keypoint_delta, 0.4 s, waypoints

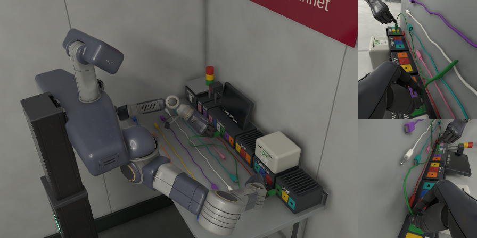R 275 1044 987, 64 71 29, -41 0 91, 0, tips 14 37 125, 16 53 126, 6 43 69, -10 41 61, -21 40 55. L 100 1044 1369, 63 71 30, -43 0 90, 0, tips 14 -38 124, 16 -55 126, 6 -44 69, -10 -41 61, -21 -40 55. Base. Camera 1091, -3 57 82, 100 5 0

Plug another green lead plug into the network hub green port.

R501502501500500501500500500t501508498i501495498m500500501r500500500l500500500 L500502502502499499502499499t501494498i501508498m500500500r500500500l500501500 B500500500
